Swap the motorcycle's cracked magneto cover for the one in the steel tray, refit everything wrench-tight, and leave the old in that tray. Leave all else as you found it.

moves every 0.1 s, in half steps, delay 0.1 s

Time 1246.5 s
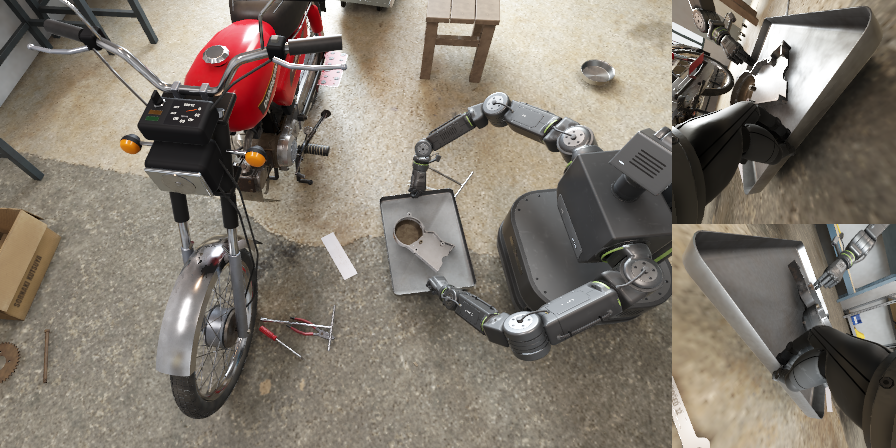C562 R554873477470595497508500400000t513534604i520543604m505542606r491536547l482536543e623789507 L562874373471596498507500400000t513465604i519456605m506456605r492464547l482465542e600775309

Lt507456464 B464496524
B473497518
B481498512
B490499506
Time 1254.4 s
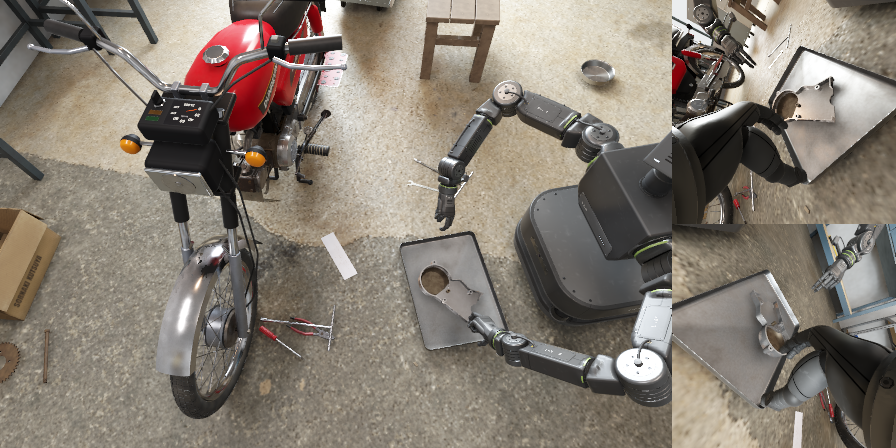C562 R571844432470595495516500401060t513503605i520575606m506576605r492533556l482533550e625774505 L587844329470595496515500401060t513497604i520424605m505424605r492466556l482468550e648753281

hold
hold
hold
hold
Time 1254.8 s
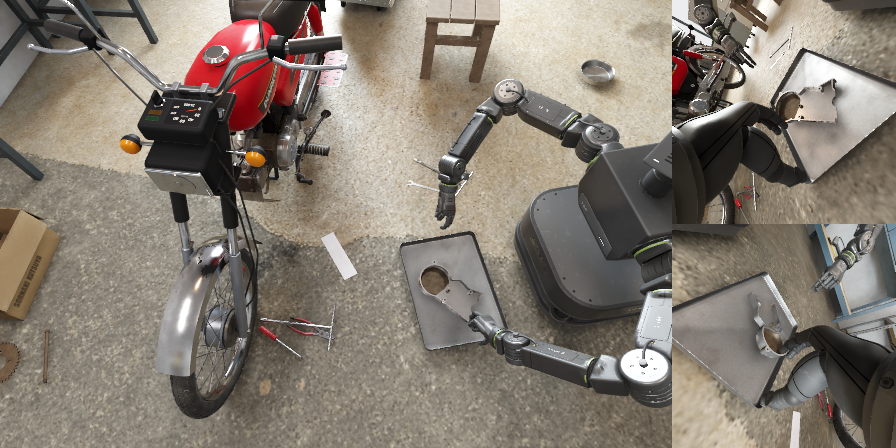C562 R571842432470595495516500401060t513503605i520575606m506576605r492533556l482533550e626773505 L587842329471595496515500401060t513497604i520424605m505424605r492466556l482468550e650752281

hold
hold
hold
R501500498
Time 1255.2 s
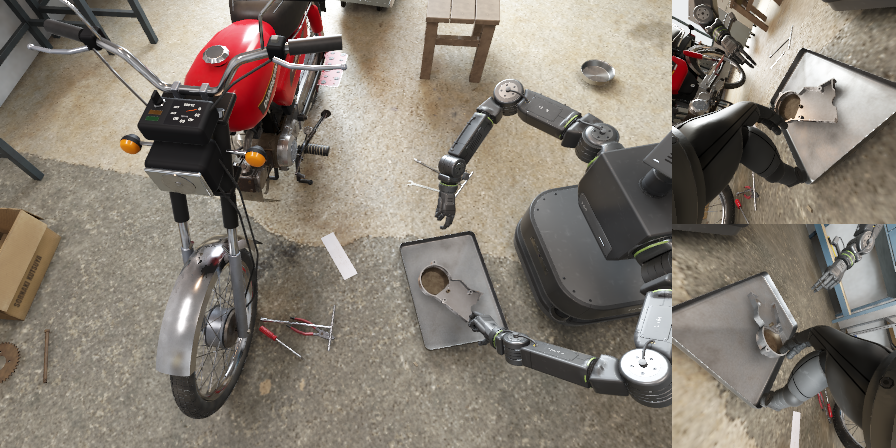C562 R571842432471595495516500401060t513503605i520575606m506576605r492533556l482533550e626773505 L587842329471596496515500401060t513497604i520424605m505424605r492466556l482468550e650752281

hold
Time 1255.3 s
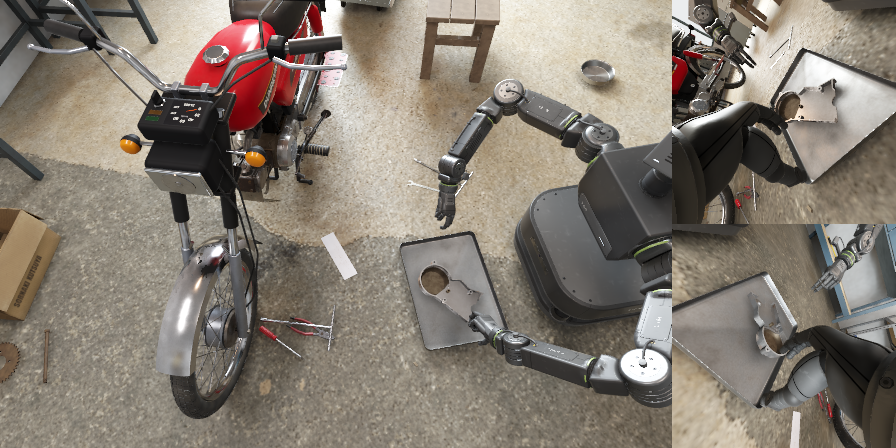C562 R571842432471595495516500401060t513503605i520575606m506576605r492533556l482533550e626773505 L587843329471596496515500401060t513497604i520424605m505424605r492466556l482468550e650752281

hold
hold
hold
hold
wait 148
done
